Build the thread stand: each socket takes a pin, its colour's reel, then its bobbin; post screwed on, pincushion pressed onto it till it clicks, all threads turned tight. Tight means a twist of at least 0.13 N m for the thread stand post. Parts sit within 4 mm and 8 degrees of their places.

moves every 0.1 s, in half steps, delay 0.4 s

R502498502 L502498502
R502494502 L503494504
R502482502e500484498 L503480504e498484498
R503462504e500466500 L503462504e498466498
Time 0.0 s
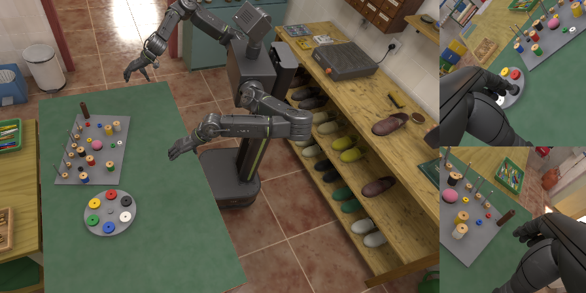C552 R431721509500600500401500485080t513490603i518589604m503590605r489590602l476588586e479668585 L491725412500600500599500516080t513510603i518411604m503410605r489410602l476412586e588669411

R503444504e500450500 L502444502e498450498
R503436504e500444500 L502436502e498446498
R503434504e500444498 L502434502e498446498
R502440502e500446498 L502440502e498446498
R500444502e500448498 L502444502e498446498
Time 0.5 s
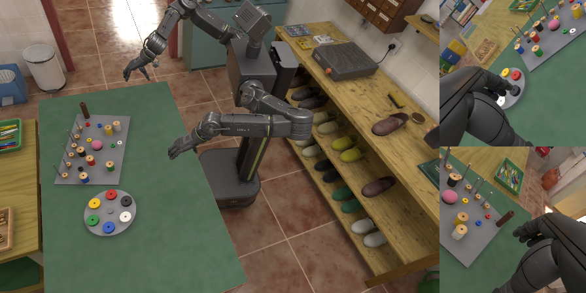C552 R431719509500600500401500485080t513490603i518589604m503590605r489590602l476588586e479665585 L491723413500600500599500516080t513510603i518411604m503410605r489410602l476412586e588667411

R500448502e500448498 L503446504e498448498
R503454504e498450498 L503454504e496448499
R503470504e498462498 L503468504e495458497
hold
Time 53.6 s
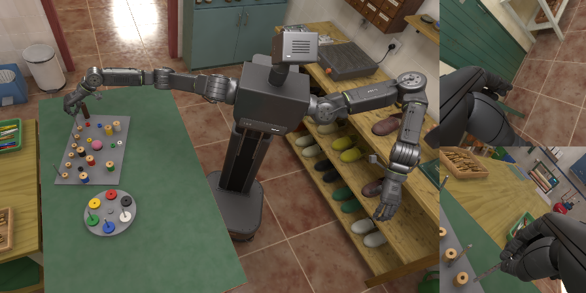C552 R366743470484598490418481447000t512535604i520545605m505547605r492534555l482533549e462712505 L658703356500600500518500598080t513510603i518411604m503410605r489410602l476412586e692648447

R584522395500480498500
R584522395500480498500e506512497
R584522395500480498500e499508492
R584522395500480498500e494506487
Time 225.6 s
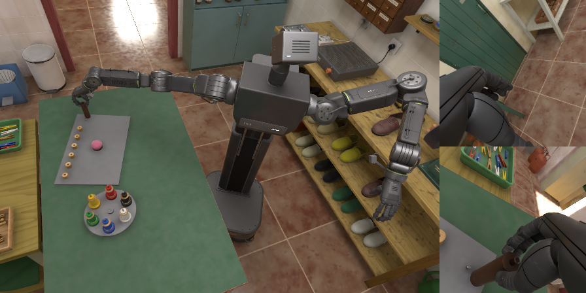C552 R362761501500600500400500503020t512521604i520553606m505555605r492534553l482533548e459713500 L658703356500600500518500598080t513510603i518411604m503410605r489410602l476412586e692647447

Rt502515496m499493498r500500498
R500490500t502516496i498492498r500500498l500500498e500492502 L502492500e498492500
R500476500r500501498e500478502 L502478500e498478500
R500458500l500501499e501462504 L502460500e500464502
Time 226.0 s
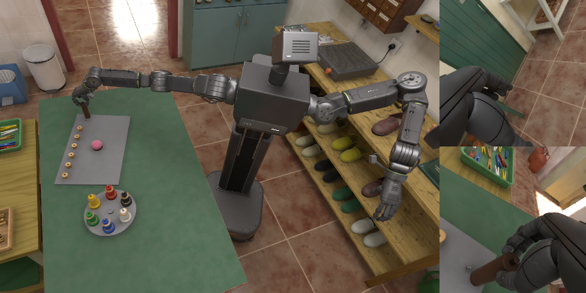C552 R362761501500600500400500503020t512521604i520553605m506555605r492534551l483533546e459713500 L658703356500600500518500598080t513510603i518411604m503410605r489410602l476412586e692647447

R502444500i499491497m500493497e503452504 L502444502e500454502
R502440502r499501499e503448504 L502442502e500450502
R502442502e502450502 L502446500e500450500
R502448502e500452500 L502450500e500452500
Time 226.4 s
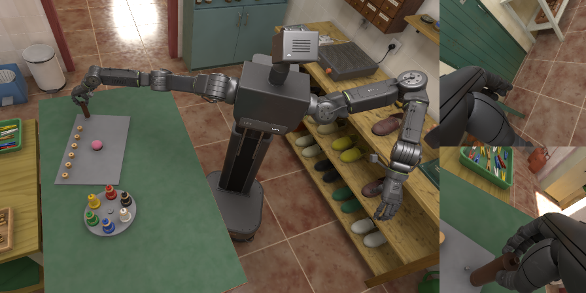C552 R362760501500600500400500503020t512521604i520553606m505555605r492534548l482533544e459712500 L658702356500600500518500598080t513510603i518411604m503410605r489410602l476412586e691646447

R502450500e500452500 L502452500e500452500
R502452500t502516495r500501499l500501499e500452500 L502452500e500452500
R502450500e500452500 L502452500e500452500
R502450500e500452500 L502454500e500452500
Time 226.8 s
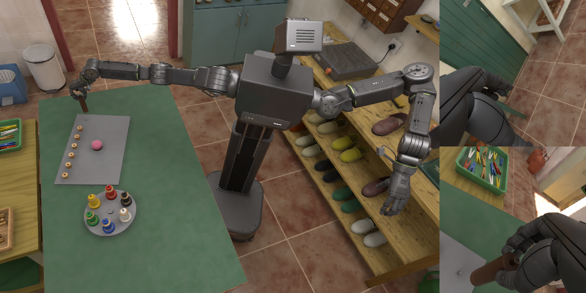C552 R362749501500600500400500503019t512521604i521552605m505555605r491535547l482534543e459703501 L658691356500600500518500598080t513510603i518411604m503410605r489410602l476412586e691638447

R500450500e500452500 L502454500e500452500
R500456500e500454500 L502458500e500454500
R502466500e499458496 L502468500e502456498
Re501474496 Le502470498
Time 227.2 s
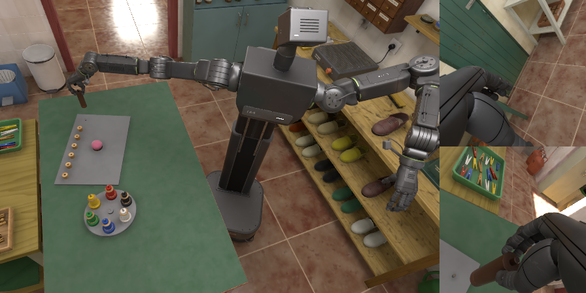C552 R362741501500600500400500503019t512521604i521552605m505555605r491536547l482535543e459695501 L658683356500600500518500598080t513510603i518411604m503410605r489410602l476412586e691630447

R502492500
hold
hold
hold
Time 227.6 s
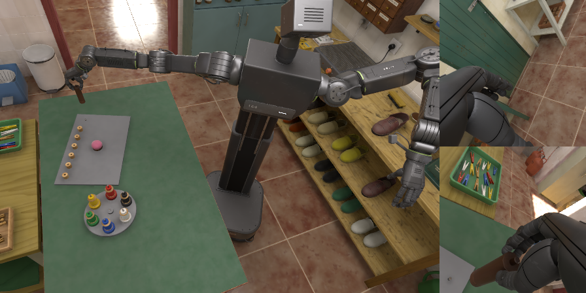C552 R362734501500600500400500503019t512521604i521552605m505555605r491536546l482535543e459687501 L658676356500600500518500598080t513510603i518411604m503410605r489410602l476412586e691622447

R510498482500496500500
R521498461500490500500
R534500428500480500500
R543500407500474502500t502518495i498490497
R552502387500470500500m500492497
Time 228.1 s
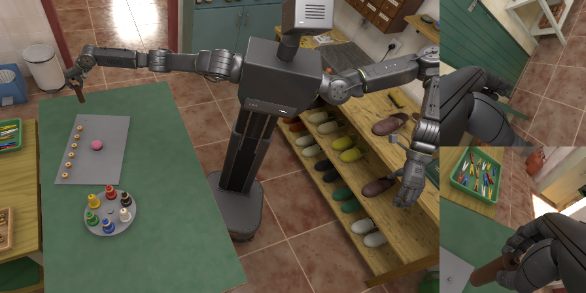C552 R362734501500600500400500503019t512521604i521552605m505555605r491536546l482535543e459685500 L658676356500600500518500598080t513510603i518411604m503410605r489410602l476412586e692620447

R555502379500468500500
R558504372498466498500
R558502372498464498500e512516498
R558504372498464498500e505512495
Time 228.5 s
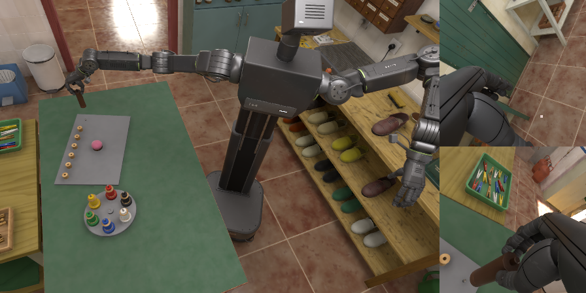C552 R365734494500600501400500496019t512521604i521552605m505555605r491536546l482535543e463689503 L658676356500600500518500598080t513510603i518411604m503410605r489410602l476412586e692620447

R558502372498464500500
R558502372498464498500
R558502372498464498500
R556502373500464498500
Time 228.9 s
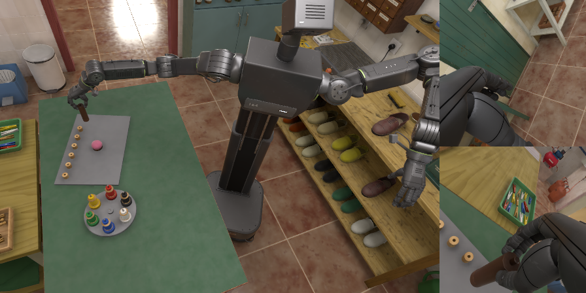C552 R375735470499600501403500475019t512521604i521552606m505554605r491536546l482535543e467694504 L658676356500600500518500598080t513510603i518411604m503410605r489410602l476412586e692620447

R556502373500466500500
R556502373500466500500
R556502373498466500500
R558502372498464498500e469490454
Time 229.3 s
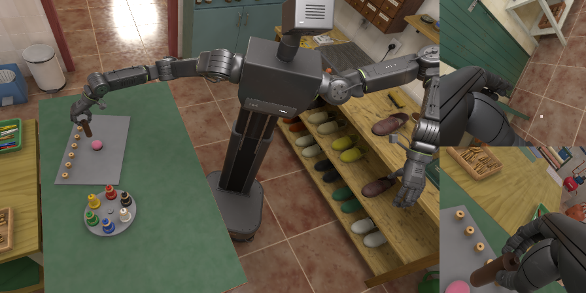C552 R383735451499600501409500458019t512521604i521552606m505554605r491536546l482535543e466696501 L658676356500600500518500598080t513510603i518411604m503410605r489410602l476412586e692620447

R558502372498464498500e469486450
R557502375498464498500
R557500375498466500500
R557500375498466500500
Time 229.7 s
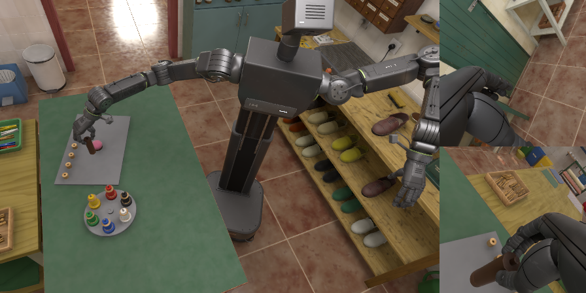C552 R392736429499600501419500441019t512521604i521552606m505554605r491536546l482535543e463696495 L658676356500600500518500598080t513510603i518411604m503410605r489410602l476412586e692620447

R557502375498466500500i497489496m500493497
R555508375498464498500
R552518381500462500500
R544540399498462500500
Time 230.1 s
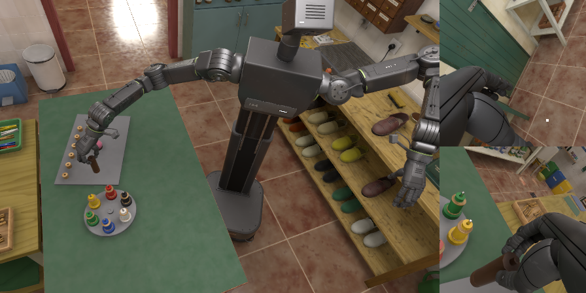C552 R403737404499600501436500424019t512521604i521552606m505554605r491536546l482535543e457694485 L658676356500600500518500598080t513510603i518411604m503410605r489410602l476412586e692620447

R536560424498462500500
R524566454498470500500
R511556478498478500500
R503534493498488500500
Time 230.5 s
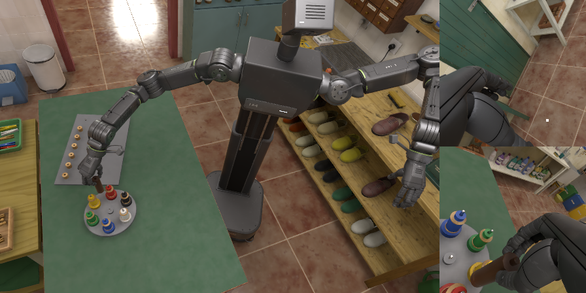C552 R412739382500600501453501412019t512521604i519552605m505554605r491536546l482535543e453693471 L658676356500600500518500598080t513510603i518411604m503410605r489410602l476412586e692620447

hold
hold
hold
R513506504
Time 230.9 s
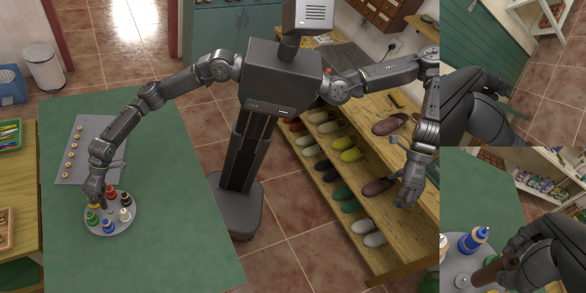C552 R417749372500600500470500405019t512521604i519552605m505554605r491536546l482535543e456698460 L658676356500600500518500598080t513510603i518411604m503410605r489410602l476412586e691620447

R523512509
R523516509
R515514508500500498500
R507514505
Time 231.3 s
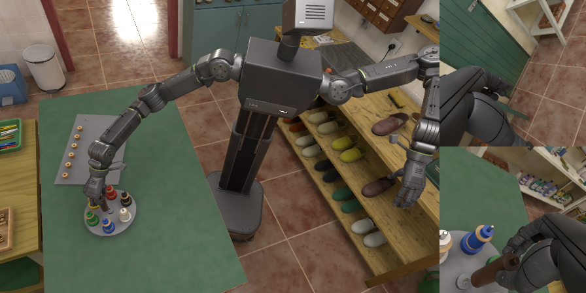C552 R417751371500600500473500404019t512521604i519552605m505554605r491536546l482535543e456699459 L658676356500600500518500598080t513510603i518411604m503410605r489410602l476412586e691620447

R501512504
R498512502
R496510503
hold
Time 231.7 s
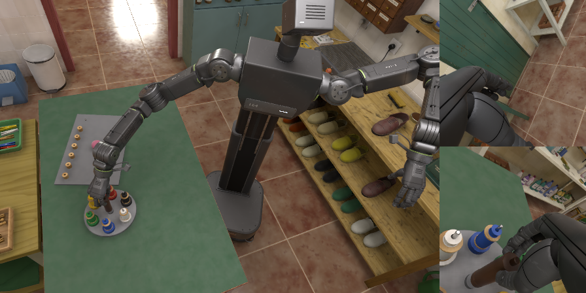C552 R420754372500600500473500404019t512521604i519552605m505554605r491536546l482535543e457700461 L658676356500600500518500598080t513510603i518411604m503410605r489410602l476412586e692620447

hold
hold
L500498502
hold
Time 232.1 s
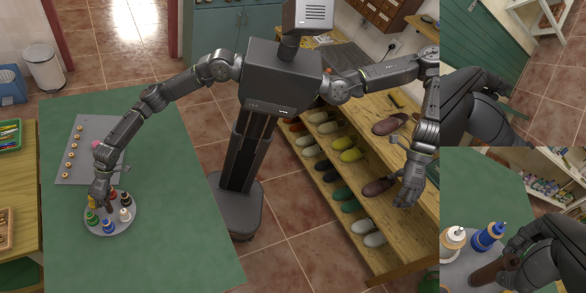C552 R420756373500600500473500404019t512521604i519552605m505554605r491536546l482535543e458701461 L658676356500600500518500598080t513510603i518411604m503410605r489410602l476412586e692620447

R500502502500504500500i499490497m500494498
R500502502500526500500
R500504502500552500500t502517495i499491497
R500504502502584500500
R498504502500606500500m500494498
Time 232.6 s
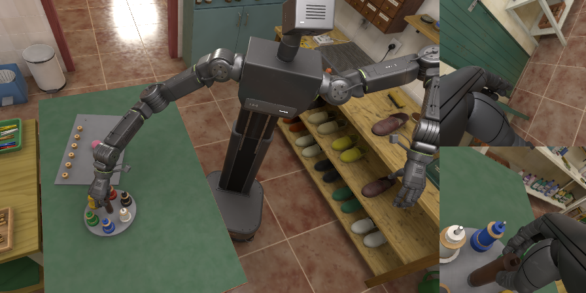C552 R420756373500600500473500404019t512521604i519552605m505554605r491536546l482535543e458701461 L658676356500600500518500598080t513510603i518411604m503410605r489410602l476412586e692620447

R498504502500620500500t503516496
R496504503500624502500
R499502504500612502500
R499502504500592502500
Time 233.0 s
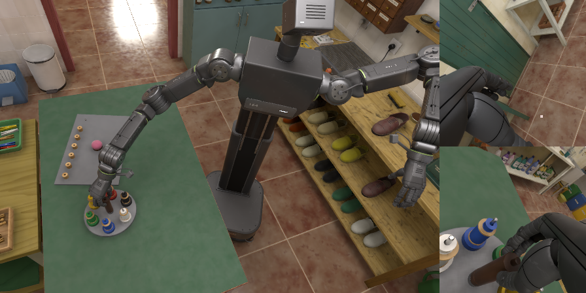C552 R420756373501600500443501418019t511521604i520552605m505555605r491536546l482535543e460703461 L658676356500600500518500598080t513510603i518411604m503410605r489410602l476412586e692620447

R501502504500558502500
hold
hold
hold
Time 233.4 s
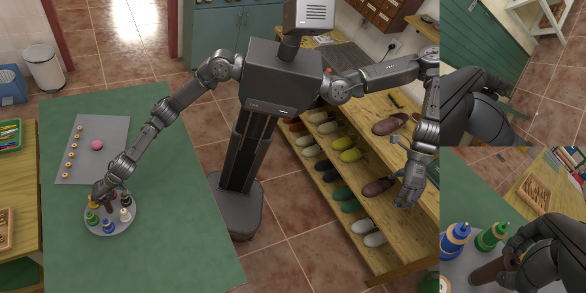C552 R419756372501600500404500472020t511521604i520552605m505555605r491536546l482535543e468711452 L658676356500600500518500598080t513510603i518411604m503410605r489410602l476412586e692620447

hold
R503504506500498500500t503512498i499493498m500495499
R505504507500494500500t501504499i500498499m500498499
R505504507500490500500t500499500i500501500m500501500
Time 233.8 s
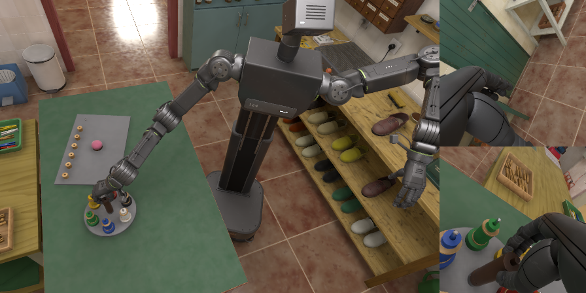C552 R419756373500600500400500490020t512521604i520552605m505555605r491536546l482535543e471713446 L658676356500600500518500598080t513510603i518411604m503410605r489410602l476412586e691620447

R505504505502486498500t499498500
R503502506502470498500t499497500i499500500m500501500
R503500504500448500500t500497500i499501500m500501500
R501500504500422500500t500495500i499505500m500505500r500499501l500500501
R501500504500402500500t501497500i499506499m500505499r500497503
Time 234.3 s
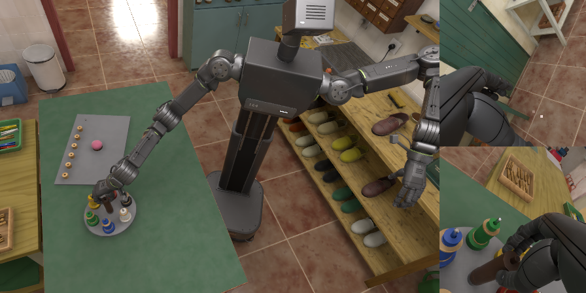C552 R419756373499600500401499487022t512521604i521555606m506557605r491536546l482535543e471713448 L658676356500600500518500598080t513510603i518411604m503410605r489410602l476412586e691620447

R501498504500390500500i500505499r500500504l501498504
R501498504498386498500i500502500m500501500r500499503l501497504
R499498504498384498500m500499500r500500505l500499504
R497498505498386498500i500499500l500500503
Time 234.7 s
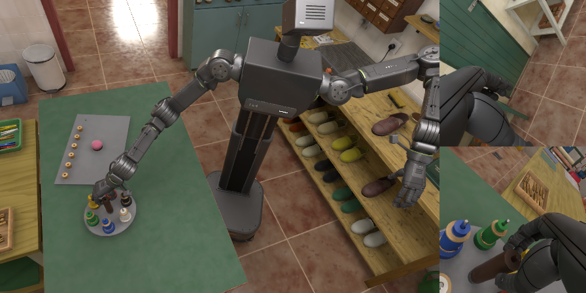C552 R420757373500600500408500462029t512518604i520558606m506560606r491536547l482535543e468712454 L658676356500600500518500598080t513510603i518411604m503410605r489410602l476412586e691620447

R494496503498386500500r500500504
R496494501498390500500t500501500r500500502
R498494500498400498500l500500501
R502494500498418498500
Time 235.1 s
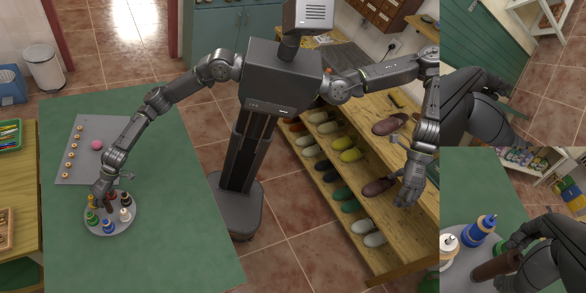C552 R420757374500600501451501413034t513516604i520563606m506563605r492534552l482533547e460704462 L658676356500600500518500598080t513510603i518411604m503410605r489410602l476412586e692620447

R502496500498446498500
hold
hold
hold
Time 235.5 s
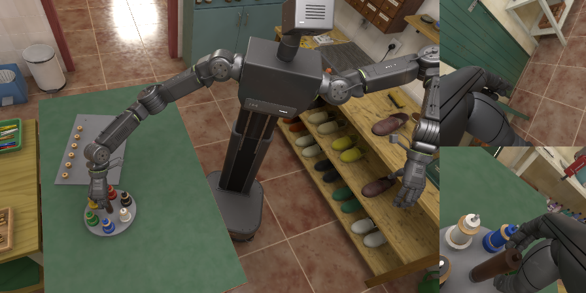C552 R419757374500600501513501401033t513517604i520562605m506562605r492534555l482533549e457698454 L658676356500600500518500598080t513510603i518411604m503410605r489410602l476412586e692620447

R501498504
hold
R500498502e507510495
Re517520490
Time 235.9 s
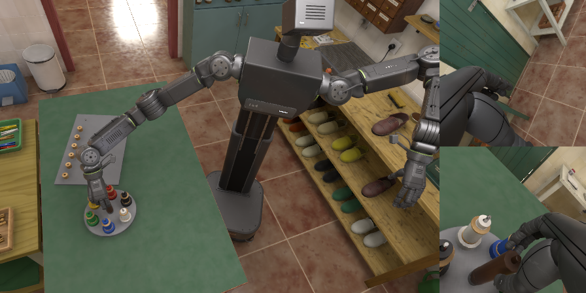C552 R420757373501600500536500407032t513517604i520562605m506562605r492534555l482533550e457696447 L658676356500600500518500598080t513510603i518411604m503410605r489410602l476412586e691620447

Re522526485
Re524524482
hold
hold
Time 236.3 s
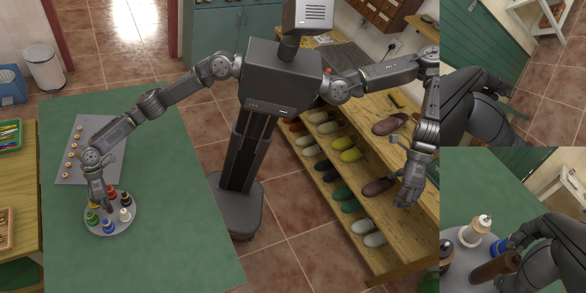C552 R419757373500600500536500407032t513517604i520562605m506562605r492534555l482533550e457697447 L658676356500600500518500598080t513510603i518411604m503410605r489410602l476412586e691620447

hold
hold
R500498502500504500500t500503500i500496500m500497500
R500498502500506500500t500504500i500495500m500496500
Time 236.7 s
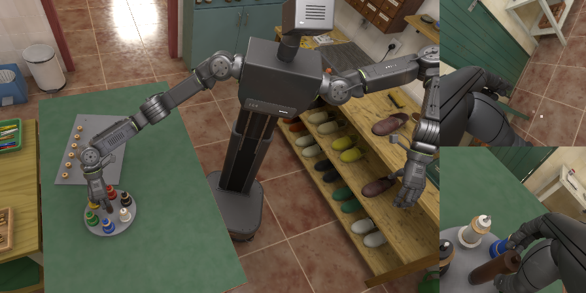C552 R419756373501600500536500407032t513517604i520562605m506562605r492534555l482533550e461701444 L658676356500600500518500598080t513510603i518411604m503410605r489410602l476412586e691620447

R500498502500508500500t500504500i500495500m500496500e509510505
R502498502500510500500t500504500i500495500m500496500
R502498502500514500500t500504500i500495500m500496500
R500498502500520500500t500500499i500499500m499500500
R501500504500540502500t501506499i500498499m500498499
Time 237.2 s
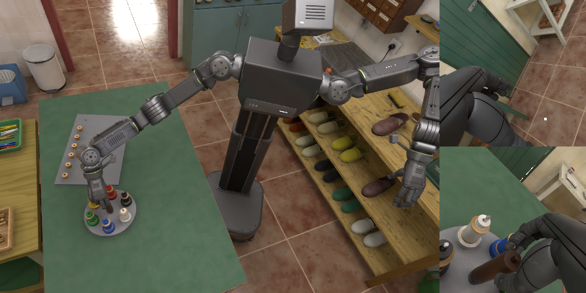C552 R419756373500600500535500406027t513519604i520559605m506560605r492534555l482533550e461701445 L658676356500600500518500598080t513510603i518411604m503410605r489410602l476412586e691620447

R500500502500564502500t501512497i499495498m500495498r500500497l501500498
R502500502500594502500t502515497i499493498m500493498
R502500502498616500500t501513497
R502500502498632500500i499492498m500492498r500500498l501500498e561558519
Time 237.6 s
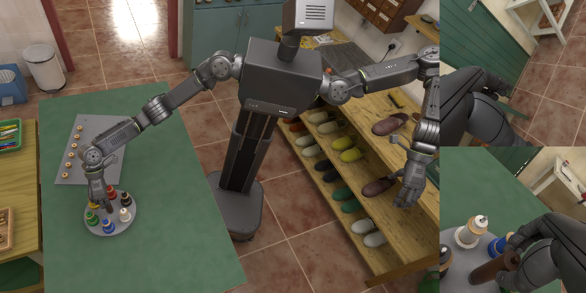C552 R420756373501600500527500404023t512521604i520556606m505557605r492534555l482533550e462703446 L658676356500600500518500598080t513510603i518411604m503410605r489410602l476412586e691620447

R502500500498636500500r500500498
R500500500498640502500t502512496i498491498r500500498l500500498
R500498502498636502500m499492497r500500498l500500498 L500500502
R500498502500622502500
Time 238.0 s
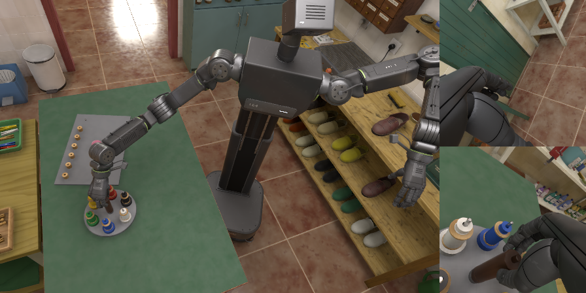C552 R420757373500600502479502402020t512524604i520556605m505557605r492534553l482533548e466710455 L658676356500600500518500598080t513510603i518411604m503410605r489410602l476412586e691620447

R500498502500600502500r500500498l500501498
R500498502502564502500
R503498504
Rr500501499l500501499
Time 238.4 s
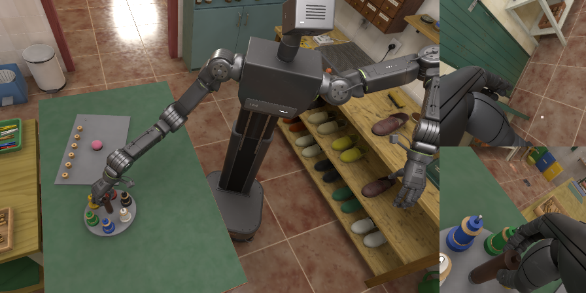C552 R420757373501600500415500448020t512523604i520555606m506557605r492534550l482533545e479719450 L658676356500600500518500598080t513510603i518411604m503410605r489410602l476412586e691620447

R503498504500502500500
hold
hold
R501498504500496498500t501510498i499494498m500495498r500501499
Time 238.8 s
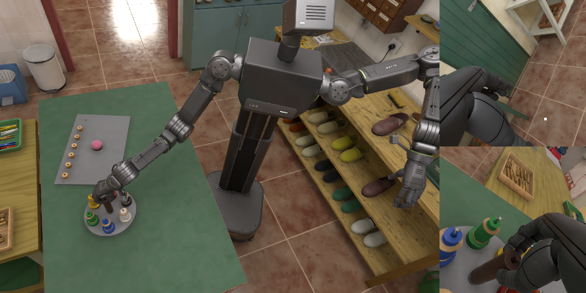C552 R419757373500600500400500490020t513523604i520555606m505556605r492534549l482534544e485719439 L658676356500600500518500598080t513510603i518411604m503410605r489410602l476412586e691619447

R501498504500492498500t500503499i500498499m500498499r500501500
R501498504500488498500t500499500i500501500m500501500r500499500
R503498504500484500500t500499500i500501500m500501500r500499500
R501500504500466500500t500498500i500501500m500502500
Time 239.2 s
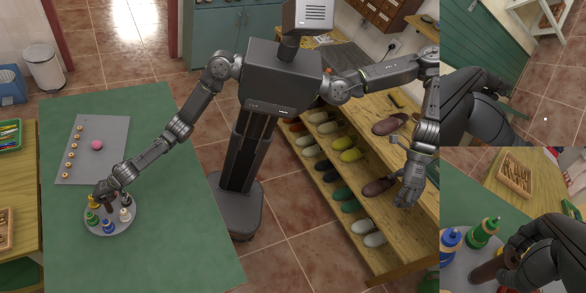C552 R420757373499600500400499492020t513523604i520555606m505556605r492535548l482535543e485719439 L658676356500600500518500598080t513510603i518411604m503410605r489410602l476412586e691619447

R500500502500444500500t500498500i500502500m500502500
R501500504500416500500t500496500i499503500m500504500
R500498502500394500500i499503500m500502500
R499498504500380500500i500503500r500500501l500500501
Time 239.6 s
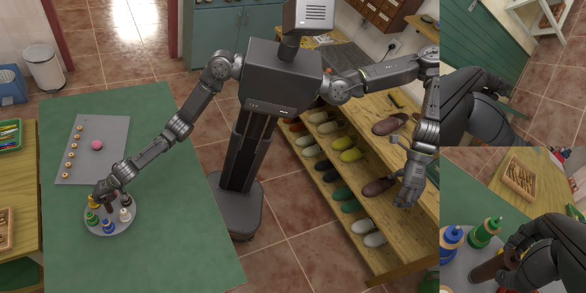C552 R420756373500600500401500484024t513522604i520558606m505558605r492534548l482535543e484720441 L658676356500600500518500598080t513510603i518411604m503410605r489410602l476412586e691619447

R498498502500376498500t499499500r500500503l500499503
R498498502500376498500t499499500
R498498502498376498500m500501500r500500505l500499504
R496496503498376498500
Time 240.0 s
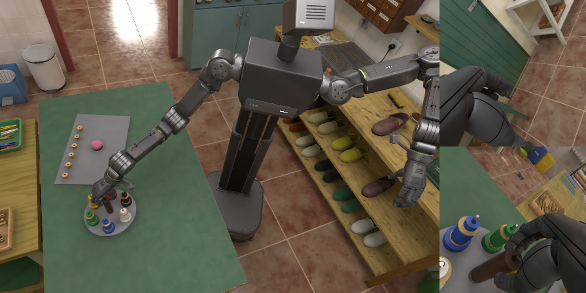C552 R420757373500600501416500446030t513518604i519561606m505561605r492534547l482535543e479719450 L658676356500600500518500598080t513510603i518411604m503410605r489410602l476412586e691620447

R496496503498378498500i500499500r500500504l500500502
R498494500498392498500l501499503
R500496500498410498500
R502494502498444498500l500500501
